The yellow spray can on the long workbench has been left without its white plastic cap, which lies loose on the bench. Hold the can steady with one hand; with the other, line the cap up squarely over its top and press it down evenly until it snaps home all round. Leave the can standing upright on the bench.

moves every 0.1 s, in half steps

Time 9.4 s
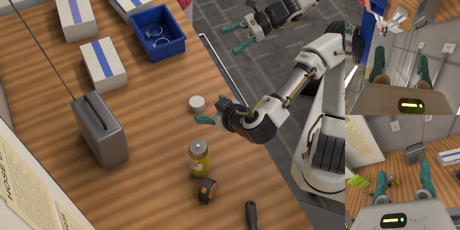C553 R516796540410529468466497594072e632748567 L501791476445550567425506434072e586753495

R500498498 L500498498
R498502502 L494500500506500496500
R492508506500502498500 L486500504516498490500
R484520514502502494500 L472508507531496481500
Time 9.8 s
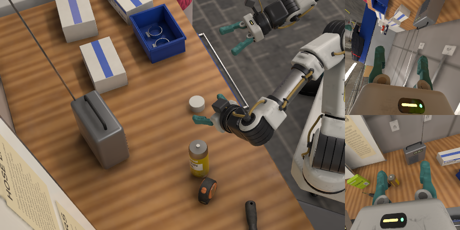C553 R515797541410530468466497594072e631747567 L499791477447547570426514434072e584751493

R475532519502504490500 L460518511545494471500
R475546523502506486500 L458532511553494460500
R481554521503508482500 L466546511557494454500e424430368
R489552518505506482500 L478548507553496454500e432442350
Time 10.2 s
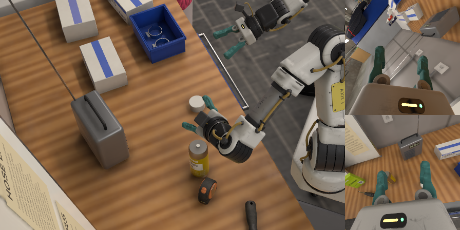C553 R510807545412539472469499595072e622745566 L491799480455533583438555444072e572739476

R496544514504506486500 L492540506543498461500e442468378
R498538514502506488500 L500530504533498465500e441500454
R498538516502506488500 L502534504531500465500e427522520
R491548520502506484500 L502548508535500453500e407542547
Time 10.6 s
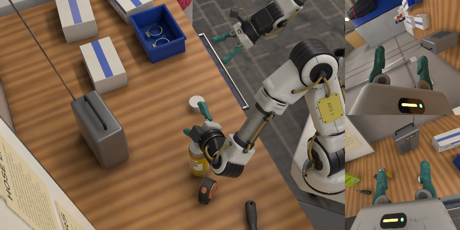C553 R509815548415547476472500596072e616743565 L490806481462522590455580461072e559737463

R487556524503506482500 L504560508542498443500
R485560522503506482500 L506564504544496437500
R487560522505508482500 L510562502542496437500e414552508
R489558520505508482500 L514560500540494435500e427542480
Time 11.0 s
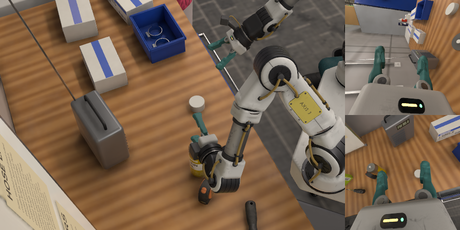C553 R505827553420557480477501597072e606744566 L491818483466510594495599487072e540748469

R489556520505508482500 L518560501538492435500e437534458
R489560520503506482500 L518562503536490433500e443532448
R489560522505508482500 L518562505536488433500e447534450
R489560520505508480500 L516560504534484435500e451540461
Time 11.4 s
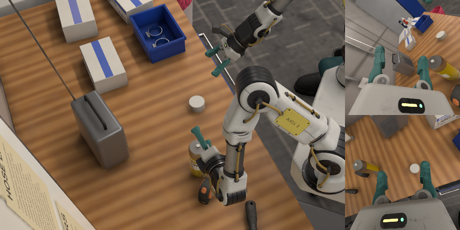C553 R503840557427567485481501598072e596747567 L494831484462502592539591514072e528755460

R489558518505508482500 L518558503534482435500e455542463
R492560516503508482500 L518558503534478435500e459544469
R494560516503508482500 L518558503534476437500e461548461
R494562516505508482500 L520558505536472439500e461552459
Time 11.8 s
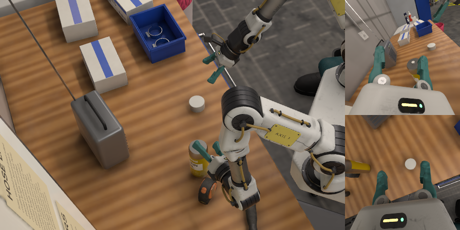C553 R501852560435576490486502599072e585751567 L497843484448500585568560542072e520763453

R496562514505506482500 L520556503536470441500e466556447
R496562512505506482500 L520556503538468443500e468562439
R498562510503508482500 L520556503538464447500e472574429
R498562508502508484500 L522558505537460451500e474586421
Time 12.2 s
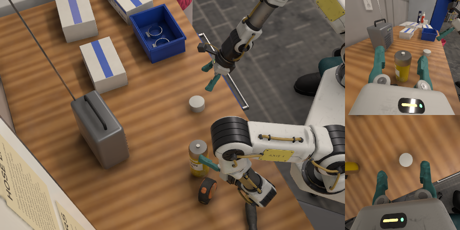C553 R499865563444583494490501600072e575757565 L500854485430502571570519569072e513776442

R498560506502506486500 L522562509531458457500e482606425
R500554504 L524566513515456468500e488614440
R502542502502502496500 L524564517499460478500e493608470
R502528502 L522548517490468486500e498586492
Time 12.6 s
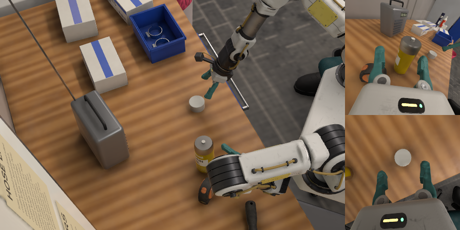C553 R499875564449586496492500600072e567763563 L504866488413512548549499587072e511798430

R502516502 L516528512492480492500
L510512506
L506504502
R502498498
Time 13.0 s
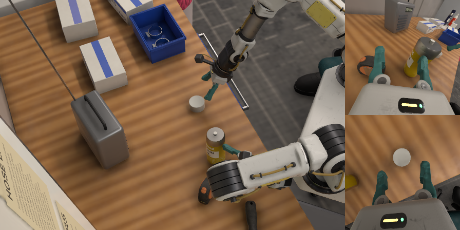C553 R499877564449586496493500600072e565764563 L506869489411515543543500590072e510805431

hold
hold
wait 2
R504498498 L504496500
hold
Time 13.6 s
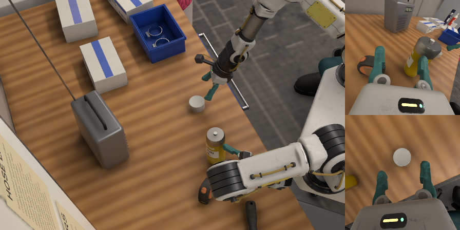C553 R499877564449586496493500600072e565764563 L506869489411515543544500590072e510805431

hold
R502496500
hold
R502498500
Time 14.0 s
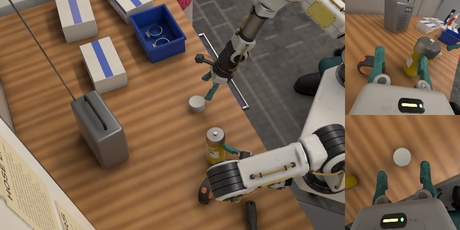C553 R499876564449586496493500600072e565764563 L506869489411515543544500590072e510805431

R498508500 L508500504500508500500
R490518498 L516504514502522500500
R484528498 L521510523502534502500
R482534497 L521514527502540502500
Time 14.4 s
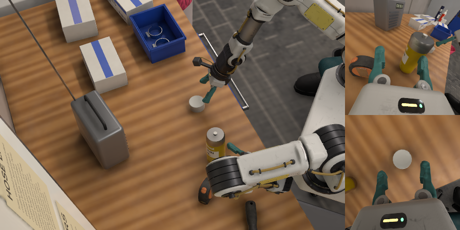C553 R496881563449586496492500600072e563767562 L509870492419514556557500582072e510803433

R482536499500500502500 L517514531502542502500
R480536497 L511514534502542502500
R480536497 L497514542502534502500
R480536497 L483514550500520502500
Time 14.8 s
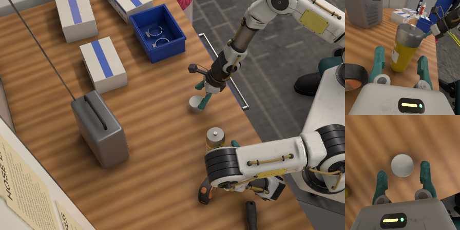C553 R492888563448586496492500600072e559775562 L509874500435512575575500566072e509800437

R482532499 L473510551500510500500e497496534
R484526500 L473508545e497498526
R490518498 L477504533e500502516
R494510498 L485502522e500502510
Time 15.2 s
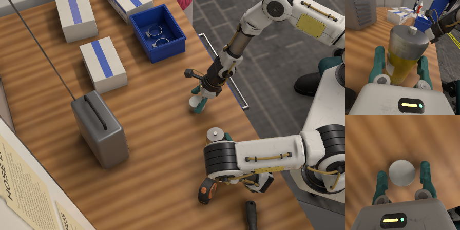C553 R489894563448586496492500600072e556781562 L504875508437512577577500563072e508800442

R498506498500500500500 L492500512
hold
hold
R502498500500500500460 L502498498500500500460
R502498500500500500460 L502498498500500500460
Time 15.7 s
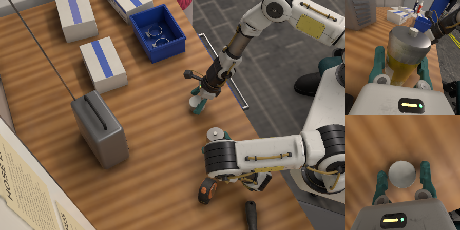C553 R489894563448586496492500600072e556782562 L503876509437513577577500563072e508800443

R502498500500500500460 L502498500500500502460
L502498500
L502498500500500500490
R502498500500500500460 L502498500500500500490
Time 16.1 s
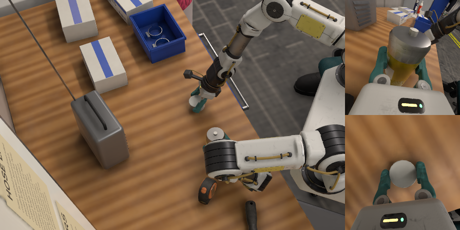C553 R489894563448586496492500600054e556782562 L503875509437512577577500564060e508800443

R502498500500500500490 L502498500500500500490
R502498500500500500490
R502498498500500500490
hold
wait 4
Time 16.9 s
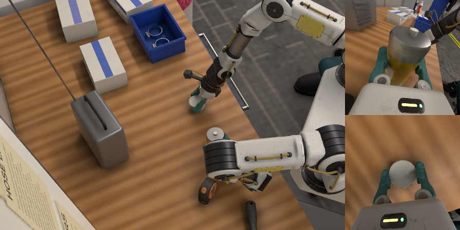C553 R489894563449586496492500600053e556782562 L503875509437512577577500564060e508800443

R504478498
R504456494
R507426482500494502500
R511410466500488500500
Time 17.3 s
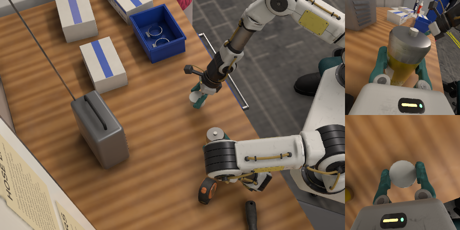C553 R489884561448585495490500600053e558776562 L503875509437512577577500564060e508800443

R513404450500482500500
R516408438500478500500
R518416426500476500500
R520424419500476500500
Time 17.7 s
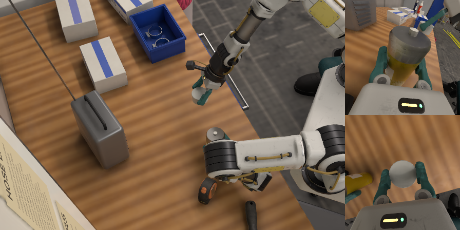C553 R492867549449585489477499597053e566762560 L503875509437512577577500564060e508800443

R523432411498476498500
R525440405498476498500
R527450403498476500500
R527460397500474500500
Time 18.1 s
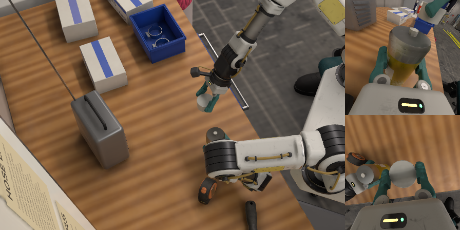C553 R497856531452585480462500592053e572753556 L503875509437512577577500564060e508800443

R529474391500474500500
R529486393500476500500
R525500407498482500500
R520510427498490500500
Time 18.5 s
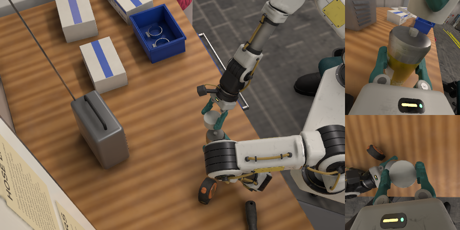C553 R502854511455585474449500586053e571750548 L503875509437512577577500563060e508800443

R515514450
R511512468500498500500
R506506486
hold
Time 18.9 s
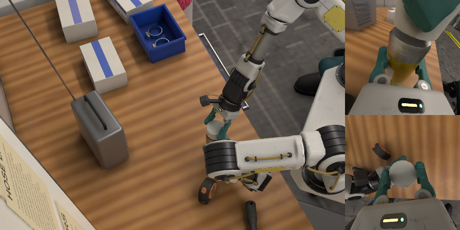C553 R503857506456585473448500585053e569749540 L503875509437512577577500563060e508800443

hold
R502498500
hold
R502500500
R500504500
R500506500
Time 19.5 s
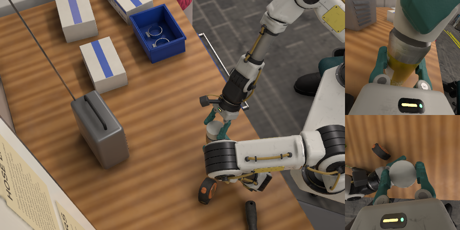C553 R503857506456585473448500585053e569749540 L503875509437512577577500563060e508800443

R500506500
R502508500
R502510500
R502512498
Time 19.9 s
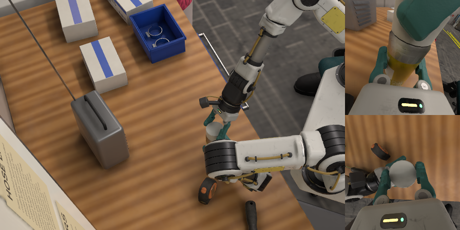C553 R503858506456585473448500585053e568750539 L503875509437512577577500564060e508800443

R502514498
R500514498
R500514500
R500510500
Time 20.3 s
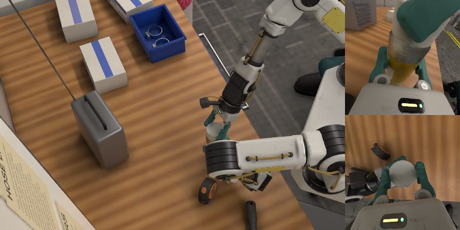C553 R503859505455585473448500585053e567750538 L503875509437512577577500564060e508800443

R500504500
R502500500
R502494500
R502492500
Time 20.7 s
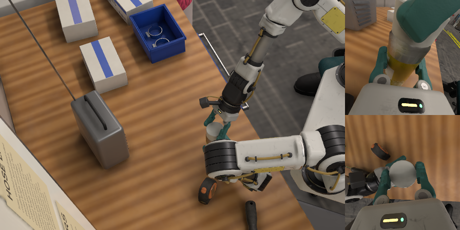C553 R503859506456585473448500585053e568750539 L503875509437512577577500564060e508800443

hold
hold
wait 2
R502498500
R502500500500500500519 L504502500500500500512
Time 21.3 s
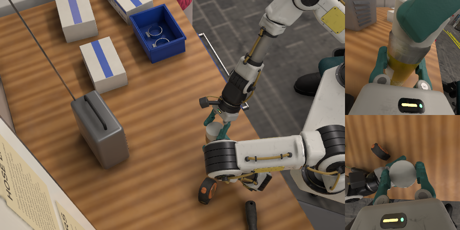C553 R503858505456586473448500585053e568750539 L503875509437512577577500564060e508800443

hold
hold
hold
L502498500
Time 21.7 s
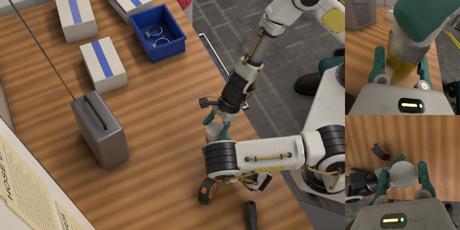C553 R503858505456586473448500585071e568750539 L503876509437512577577499564072e508800443

R504500502
R504498502 L502498498
R510488504 L510496490
R516472508 L521494477
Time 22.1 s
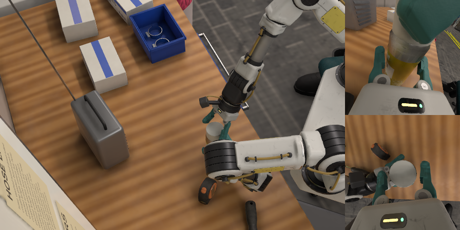C553 R503858506456586473448500585072e568750539 L503875508437512577577499564072e508800443

R526450515 L535488461
R534434517 L546480447
R535424519e571470546 L550470443
R533426519e571476546 L546464447
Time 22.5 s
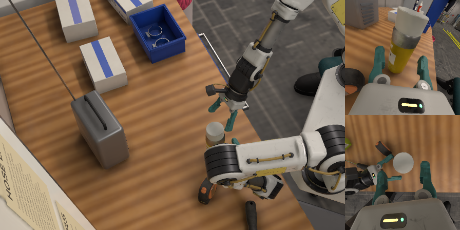C553 R509846509455585473448500586072e579744547 L511872499437513577577499564072e509798438

R524442515e555486540 L533466461
R516458510e537496535 L521472477
R508478504e517500521 L510484490
Re506502510
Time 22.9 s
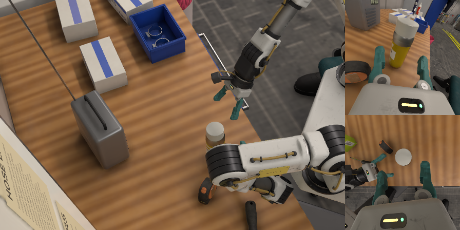C553 R512837511456586473448500585072e588742552 L516867494437513577577499564072e510794435

hold
hold
hold
hold
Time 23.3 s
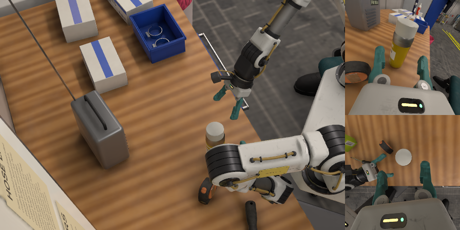C553 R512837511456586473448500585072e588742553 L516867494437512577577499564072e510794435

hold
hold
hold
hold
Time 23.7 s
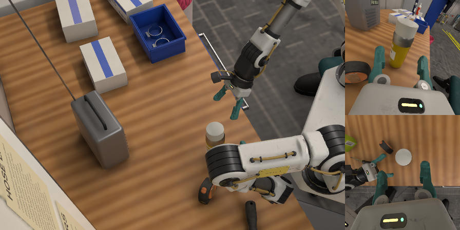C553 R512837511456586473448500585072e588742553 L516867494437512577577499564072e510794435

hold
hold
hold
hold
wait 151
done
